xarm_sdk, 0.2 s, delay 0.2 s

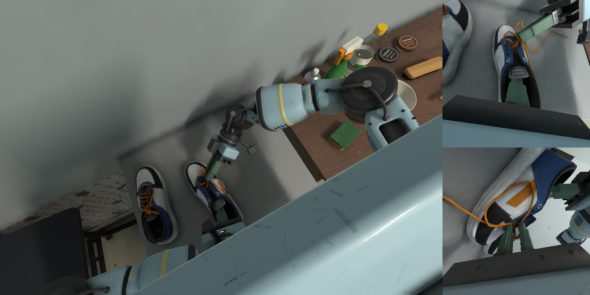R 489 -30 92, -28 85 -45, -78 7 62, 14. L 377 5 87, 65 -23 -72, -31 -95 2, 0. Base. Camera 307 -37 744, 33 -11 -94, -59 -80 -11
right.set_servo_cartesian([489.3, -29.8, 92.1, 125.8, 40.1, -137.1])
right.set_gripper_position(110)
left.set_servo_cartesian([376.9, 4.5, 87.3, 178.4, -43.9, -17.0])
left.set_gripper_position(0)
base.move(0.0, 0.0, 0.0)

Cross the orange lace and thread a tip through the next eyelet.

right.set_servo_cartesian([500.8, -63.5, 116.4, 126.5, 41.1, -136.2])
left.set_servo_cartesian([376.8, 4.6, 87.5, 178.4, -43.9, -17.0])
left.set_gripper_position(1)
